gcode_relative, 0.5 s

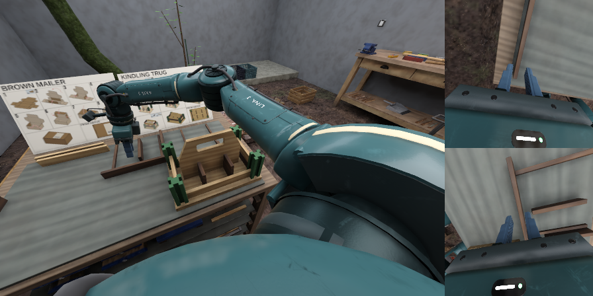R 603 -70 112, 4 19 -98, 94 -34 -2, 26. L 578 388 112, 20 -8 -98, -33 -94 0, 26. Base. Head -43 43. Camera 90 -56 488, 54 -49 -68, -68 -74 0

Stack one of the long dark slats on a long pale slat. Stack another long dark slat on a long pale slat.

T1 G91 G1 X-0.1 Y-0.1 Z-21.1 A0.4 B-0.3 C0.0 S25.9
T2 G91 G1 X0.3 Y-1.2 Z-11.1 A0.5 B0.6 C0.0 S25.9
